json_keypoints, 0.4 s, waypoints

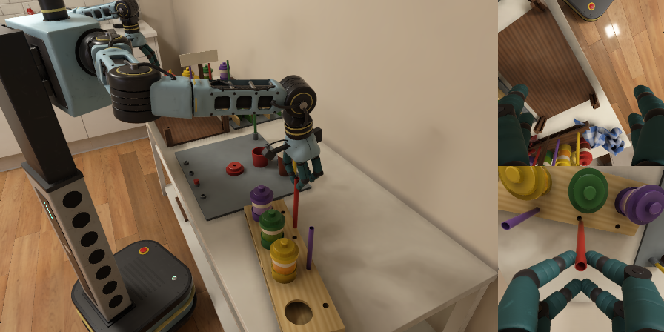R 244 -695 226, 15 -3 -99, 38 92 3, 7, tips 19 -11 131, 19 11 130, -19 6 130, -19 -6 130. L 395 233 297, 4 3 -100, -62 78 0, 112, tips 19 66 131, 19 -66 131, -19 -66 131, -19 66 131. Base. Camera -314 -1065 707, 59 59 -55, 68 -73 -5
{"right": {"points": [226.2, -691.1, 344.7, 238.7, -707.3, 225.7, 248.8, -682.7, 226.4], "thumb": [18.9, -11.3, 130.6], "index": [18.6, 11.4, 130.5], "middle": [-18.6, 5.7, 130.0], "ring": [-18.6, -5.7, 130.0]}, "left": {"points": [390.8, 229.2, 416.7, 354.3, 284.4, 296.9, 436.2, 181.3, 296.7], "thumb": [18.5, 66.1, 131.0], "index": [18.6, -66.1, 131.0], "middle": [-18.6, -66.1, 131.0], "ring": [-18.6, 66.1, 131.0]}, "base": [0.0, 0.0, 0.000]}

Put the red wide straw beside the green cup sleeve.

{"right": {"points": [227.6, -689.0, 334.7, 240.2, -703.3, 215.8, 247.8, -684.8, 216.1], "thumb": [18.8, -3.3, 127.3], "index": [18.6, -3.3, 124.0], "middle": [-18.6, -4.0, 125.5], "ring": [-18.6, 3.9, 125.5]}, "left": {"points": [390.7, 229.3, 416.7, 354.1, 284.4, 296.8, 436.0, 181.3, 296.8]}, "base": [0.0, -0.1, 0.000]}
